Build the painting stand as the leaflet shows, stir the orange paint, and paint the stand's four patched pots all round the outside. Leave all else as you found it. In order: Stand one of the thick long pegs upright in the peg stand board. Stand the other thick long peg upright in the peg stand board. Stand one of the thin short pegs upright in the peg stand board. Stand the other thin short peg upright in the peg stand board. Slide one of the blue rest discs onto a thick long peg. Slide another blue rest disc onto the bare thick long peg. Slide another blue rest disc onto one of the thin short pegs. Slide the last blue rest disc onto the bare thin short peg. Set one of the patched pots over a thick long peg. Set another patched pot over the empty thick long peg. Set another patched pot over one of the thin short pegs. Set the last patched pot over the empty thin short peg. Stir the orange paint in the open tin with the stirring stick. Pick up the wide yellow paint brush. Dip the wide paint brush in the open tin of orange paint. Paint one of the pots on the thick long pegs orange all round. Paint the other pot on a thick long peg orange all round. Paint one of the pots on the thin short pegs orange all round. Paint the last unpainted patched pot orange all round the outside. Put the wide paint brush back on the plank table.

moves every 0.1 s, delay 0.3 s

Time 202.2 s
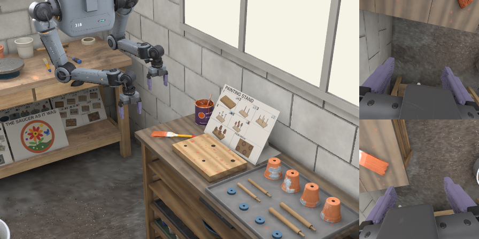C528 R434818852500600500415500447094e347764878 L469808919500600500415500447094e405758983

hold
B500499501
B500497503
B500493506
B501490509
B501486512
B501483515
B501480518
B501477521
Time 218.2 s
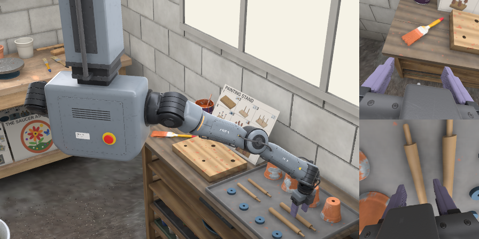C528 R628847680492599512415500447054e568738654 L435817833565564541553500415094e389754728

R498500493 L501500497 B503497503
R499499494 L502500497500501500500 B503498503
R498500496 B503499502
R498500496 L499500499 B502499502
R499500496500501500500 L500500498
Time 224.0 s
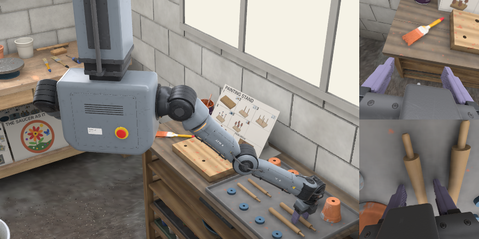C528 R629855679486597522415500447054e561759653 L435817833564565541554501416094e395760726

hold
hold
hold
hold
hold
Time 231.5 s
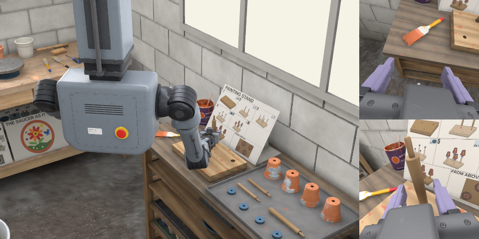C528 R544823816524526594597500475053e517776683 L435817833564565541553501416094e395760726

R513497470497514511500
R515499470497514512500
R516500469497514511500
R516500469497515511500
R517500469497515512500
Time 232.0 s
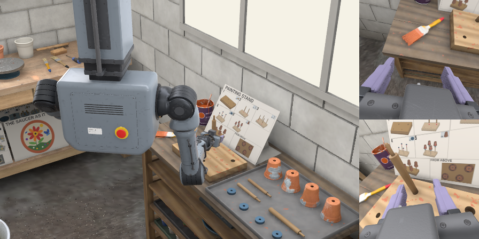C528 R547819797537535586589514456053e512782664 L435817833564565541553501416094e395760726

R517501469496514512500
R518502468496514512500
R518501469497514512500
R518502468497514511500
R519503468497514511500
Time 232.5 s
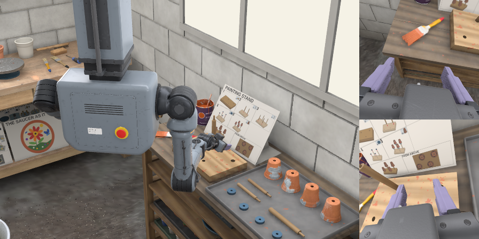C528 R556820779549550571569529433053e504783655 L435817833564565541553501416094e395760726

R519504468497514512500
R520503468497514512500
R520503468496514512500
R520504468497514513500
R521504468497514512500
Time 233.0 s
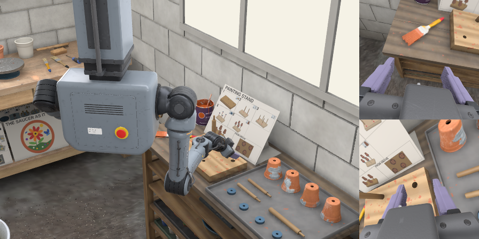C528 R566821761552565555540538417053e498783651 L435817833564565541553501416094e395760726

R521505467497514512500
R520506468497514512500
R520506468498514512500
R521506467498514512500
R521506467498513513500
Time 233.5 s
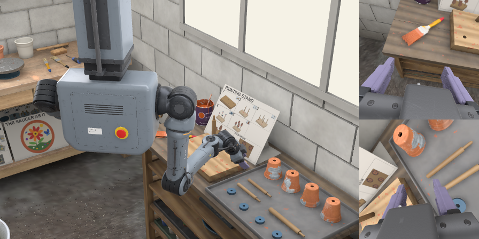C528 R578824742547580537507539408053e497783652 L435817833564565541554501416094e395760726

R521506467498513513500
R520507466498514512500
R519508466498514512500
R519508467499514513500
R520508467499514513500
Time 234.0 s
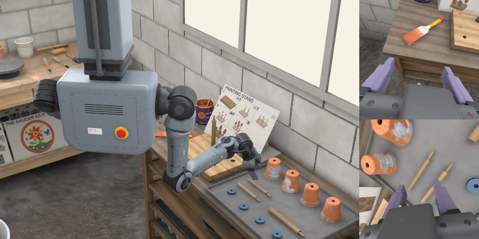C528 R589827724534591524474534409053e498783658 L435817833564564541554501416094e395760726

R519508467499513513500
R518508466500513512500
R517509467500514512500
R516510467500514513500
R516510467501513513500
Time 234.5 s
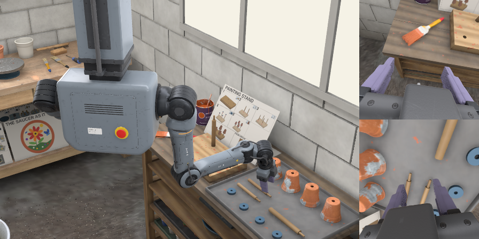C528 R599832705516597516444523420053e506782665 L435817833564564541554501416094e395760726

R515509468502512513500
R514510468502512513500
R512508472502511511500
R508506479502508509500
R504504488502505506500
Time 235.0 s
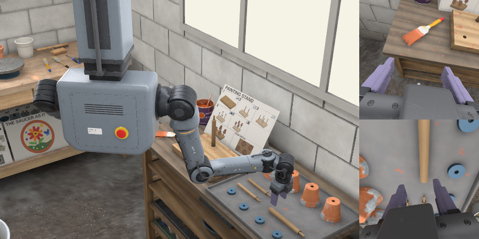C528 R607837687495598518422508438053e520780668 L435817833564565541554501416094e395760726

R502502495
hold
hold
hold
R503505495
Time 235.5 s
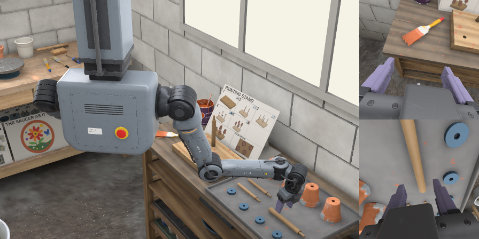C528 R610840679486596522415500447053e530777668 L435817833564565541554501416094e395760726

R506511489
R509515485
R510518484499500500500
R509519486
R507518490500501499500
R504517494
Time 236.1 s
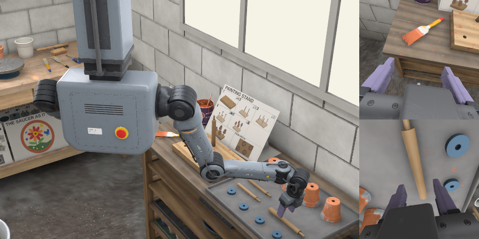C528 R612844675486596522416500446053e532776667 L435817833564565541554501416094e395760726

R501515498
R500509500
hold
hold
R500500499500500500460
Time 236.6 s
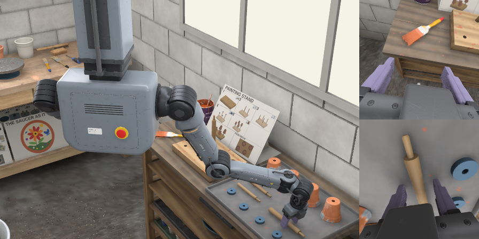C528 R615854670487597522415500447053e538774667 L435817833564565541554501416094e395760726

R500500500500500500460
R500500500500500500460
hold
R500500500500500500460
hold
hold
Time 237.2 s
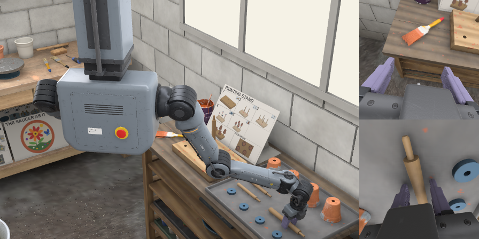C528 R615855670487597522415500447034e538774667 L435817833564565541554501416094e395760726

hold
hold
hold
R500489500
R500478501499499499500
R499473505498494495500
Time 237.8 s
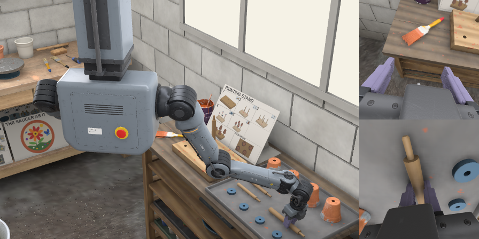C528 R615855670487597522415500447020e538774667 L435817833564565541554501416094e395760726

R497474510498490491500
R495477515498488489500
R495478518498487488500
R494479521498487487500
R493480524498487487500
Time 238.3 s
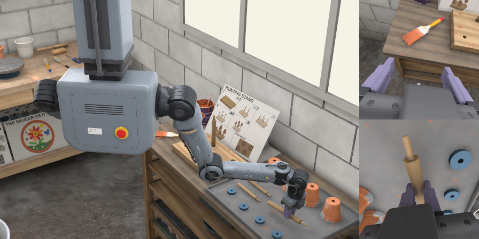C528 R615842673495598518421507439020e531777667 L435817833564565541554501416094e395760726

R491480527499487487500
R491480529499487487500
R490481531499487487500
R489481533500487487500
R488481534500487487500
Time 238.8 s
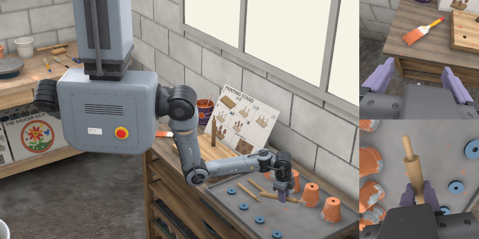C528 R611831686516598515443521421020e515781666 L435817833564565541554501416094e395760726

R488482536500487487500
R487483537500487488500
R486484538501487488500
R486484538501487487500e491501486
R485485538501486487500e496501484
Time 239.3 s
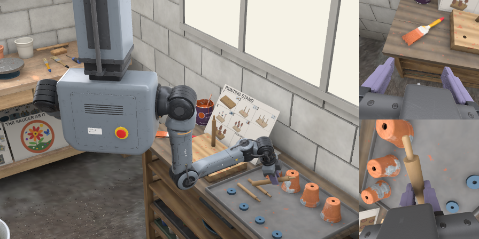C528 R605820705535591520471531409020e504783662 L435817833564565541554501416094e395760726

R486486538501486487500e498501487
R485487540502487487500e500500491
R484488539502487487500e502500492
R484490538501487487500e503500494
R484491538501487487500
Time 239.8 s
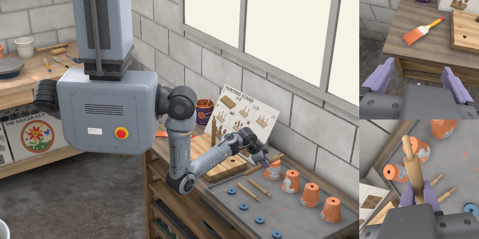C528 R597812727550581532504535406020e501783654 L435817833564565541554501416094e395760726

R484491538502487487500
R483493536502486487500
R483495535502486487500
R483496534502487487500
R483497533502487488500
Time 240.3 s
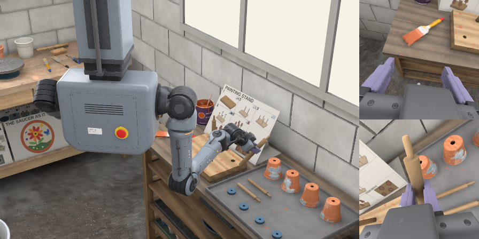C528 R588806748559566547535532412020e503783652 L435817833564565541554501416094e395760726

R483498531502486488500
R484500529503486487500
R484502527503486487500
R484503526502486488500
R484505524503487488500
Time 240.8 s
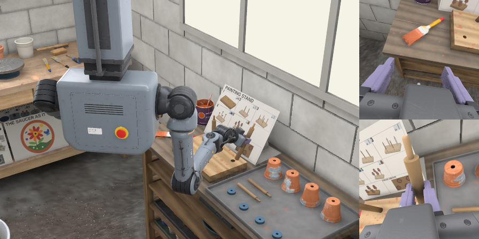C528 R579805767559549564563522426020e505783652 L435817833564565541554501416094e395760726

R484506522503487488500
R485509519503486488500
R487511516503487489500
R491516510502491493500
R495519505501495496500
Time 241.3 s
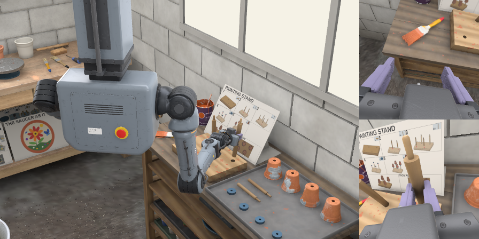C528 R570808781550533581584507446020e511783652 L435817833564565541554501416094e395760726

R498513502
hold
hold
hold
R500504499
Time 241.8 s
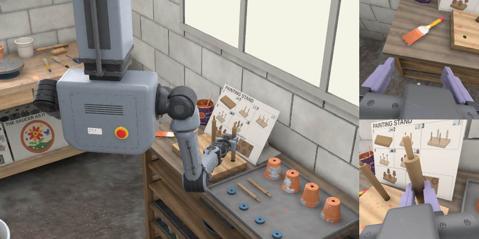C528 R567815785543526587590499456020e516782653 L435817833564565541554501416094e395760726

R500507500500500501500
R500508500
R500509500
R500511500
R500513500
R500513500
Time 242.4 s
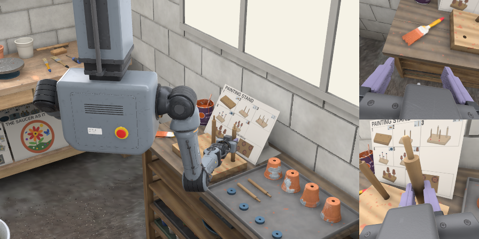C528 R567818784542526587590500456020e516782653 L435817833564565541554501416094e395760726

R500512500
R500508500
hold
hold
R500501499500500500533
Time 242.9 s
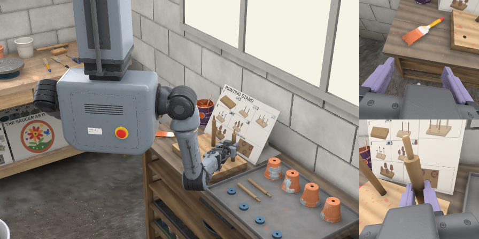C528 R567824784542526587590500456020e515782656 L435817833564565541554501416094e395760726

hold
hold
hold
hold
hold
hold
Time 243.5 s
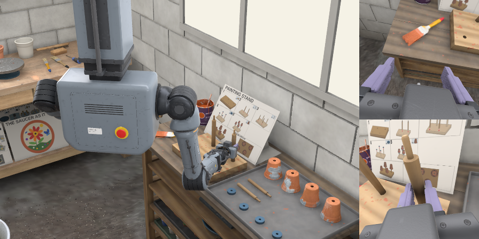C528 R567825784542526587590500456031e515782656 L435817833564565541554501416094e395760726

hold
R499499499
R496495492
R492491482500501500496
R490488474500503503500
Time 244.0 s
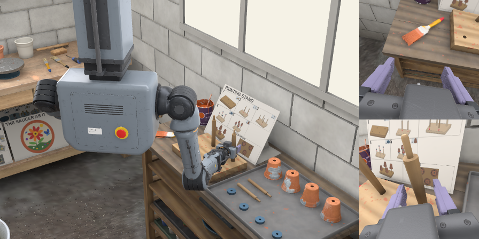C528 R567825784542526587590500456053e515782656 L435817833564565541554501416094e395760726

R489487472499504507500
R494491477499507511500
R501496483499510514500
R504499487498511514500
R505501488498511514500
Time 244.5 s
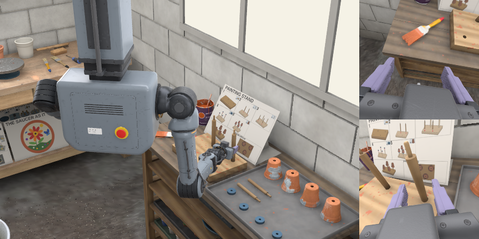C528 R562820773545530584587506451049e510783644 L435817833564565541553501415094e395760726

R506502488498511515500
R508503489497511515500
R510504490497511514500
R510505490498511513500
R511506490497511514500
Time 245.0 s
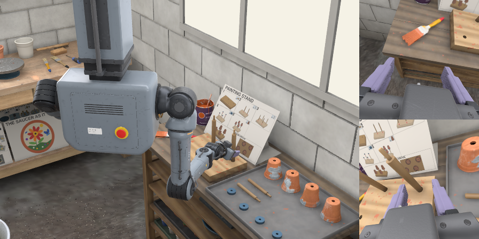C528 R565820765550546573570527434049e501783643 L435817833564565541554501416094e395760726

R511507490497512514500
R512507491497512513500
R512508492497512513500
R513508492498512514500
R513508492498513514500
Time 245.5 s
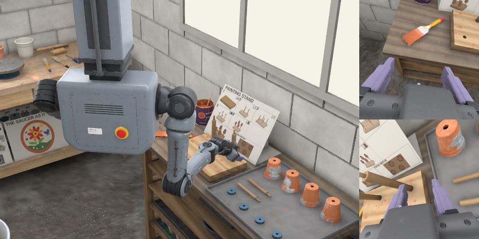C528 R571823759550563559545539420049e497783649 L435817833564564541554501416094e395760726

R513509492497513513500
R513509492497512513500
R513508492498512513500
R512509492498513513500
R511509493498513513500
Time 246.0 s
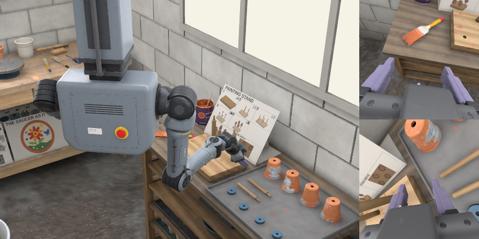C528 R578828755544578545513544411049e497783659 L435817833564565541554501416094e395760726

R511508493498513513500
R511507493498513513500
R510507493498513512500
R509507493498513512500
R508507492498513513500
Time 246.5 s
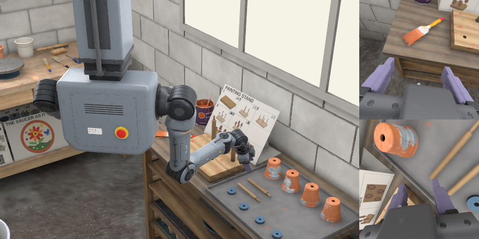C528 R584833751532589533480540411049e501781670 L435817833564565541554501416094e395760726

R507506492498513513500
R506506492499513513500
R506505492499513513500
R505505493499513513500
R504504492499513512500
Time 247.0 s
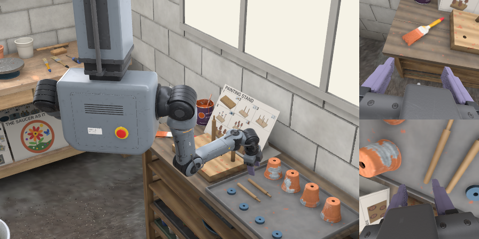C528 R589836746517596524450529419049e508779679 L435817833564564541554501416094e395760726

R503503492499512512500
R502503492499513513500
R502502492499513513500
R501502493499511511500
R501501494500509508500
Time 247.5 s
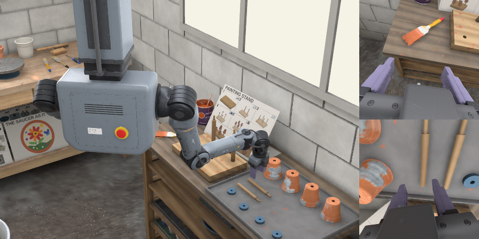C528 R591839742498598521426513434049e515775686 L435817833564565541554501416094e395760726

R500501497500505505500
hold
R500500500
hold
R500501499
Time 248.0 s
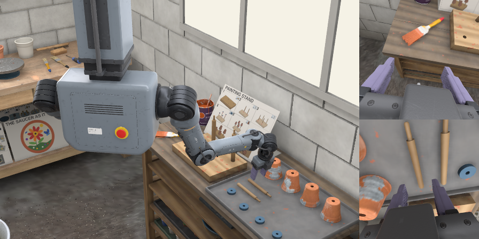C528 R591840739486597522415500447049e521773689 L435817833564565541554501416094e395760726

R503505495
R507511490
R510515486
R511518485
R509519487
R506518490
